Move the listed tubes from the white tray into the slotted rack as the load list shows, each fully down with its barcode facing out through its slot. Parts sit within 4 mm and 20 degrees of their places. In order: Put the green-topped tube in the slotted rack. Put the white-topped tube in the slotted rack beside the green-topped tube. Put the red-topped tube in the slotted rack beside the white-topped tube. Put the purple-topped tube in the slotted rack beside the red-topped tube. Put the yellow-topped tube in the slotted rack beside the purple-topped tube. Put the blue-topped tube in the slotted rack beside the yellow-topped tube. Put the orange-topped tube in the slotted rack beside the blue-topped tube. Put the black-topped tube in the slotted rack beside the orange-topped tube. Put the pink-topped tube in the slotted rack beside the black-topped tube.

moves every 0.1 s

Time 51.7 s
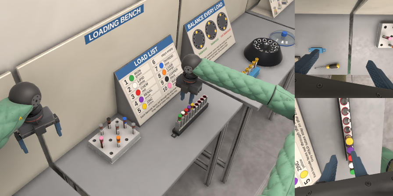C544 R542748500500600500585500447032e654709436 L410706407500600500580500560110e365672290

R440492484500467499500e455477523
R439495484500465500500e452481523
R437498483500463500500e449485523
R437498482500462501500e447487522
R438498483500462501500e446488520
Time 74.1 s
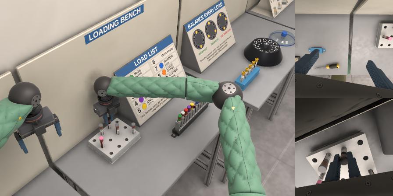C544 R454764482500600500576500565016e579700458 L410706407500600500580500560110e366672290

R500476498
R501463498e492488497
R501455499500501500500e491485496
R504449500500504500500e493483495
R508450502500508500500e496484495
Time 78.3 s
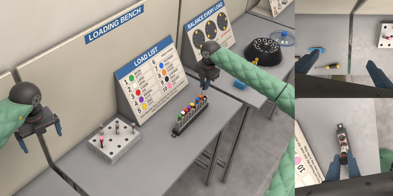C544 R569747521500600500574500432016e658712433 L410706407500600500580500560110e365672290

R499523498e497503503
R500524498e497504503
R500523498e497505503
R500517498e495502504
R500511499
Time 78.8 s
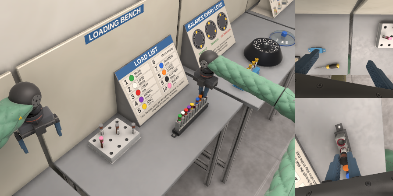C544 R568759521500600500573500432016e660714433 L410706407500600500580500560110e365672290

R500504498
R500500498
hold
hold
R500498499500500500500
hold
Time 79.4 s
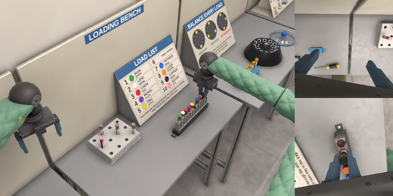C544 R568761521500600500573500432016e660715433 L410706407500600500580500560110e365672290

hold
hold
hold
hold
hold
hold
R500498498500500500516
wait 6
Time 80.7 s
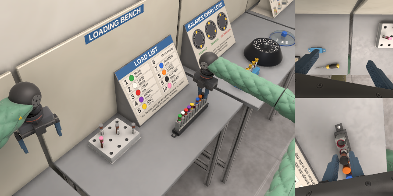C544 R569761521500600500573500432033e660715433 L410706407500600500580500560110e365672290

hold
R500495499
R500487499
R498477497
R492472494500499500500
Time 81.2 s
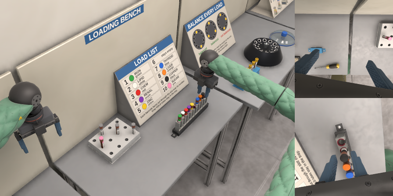C544 R569758521500600500573500432032e659714433 L410706407500600500580500560110e365672290

R482472489500497500500
R468478481500490500500
R455485474500482500500e477484513
R446491469500474500500e473483515
R443494467500468500500e470483516
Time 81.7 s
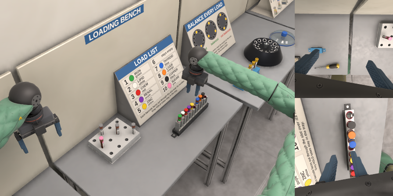C544 R550747511500600500587500451032e652708437 L410706407500600500580500560110e365672290

R445498467500466500500
R443499466500464500500
R443498466500465500500e463488518
R443498466500465501500e461486517
R444498467500466501500e458487517
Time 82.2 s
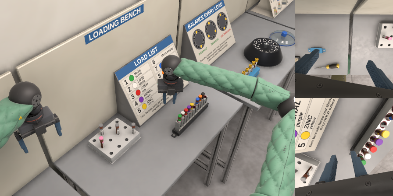C544 R522747495500600500599500511032e638701444 L410706407500600500580500560110e366672290

R443498467500465500500e456489517
R443498467500465500500e452490517
R443498467500465501500e451491516
R443498467500465501500e449492515
R444498466500465500500e446494514
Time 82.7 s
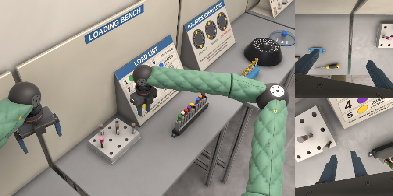C544 R492747478500600500574500568032e616695451 L410706407500600500580500560110e366672290

R444498466500465500500e445495512
R443499467500466500500e444495510
R443498468500466501500e442498509
R445500468500468500500e442500507
R449504469500474500500e444502505
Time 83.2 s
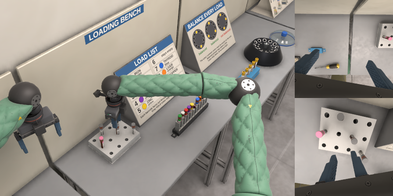C544 R466747464500600500527500596032e590692455 L410706407500600500580500560110e366672290

R453508471500481500500e447505504
R468514481500490501500e463508503
R482516489
R495511496
hold
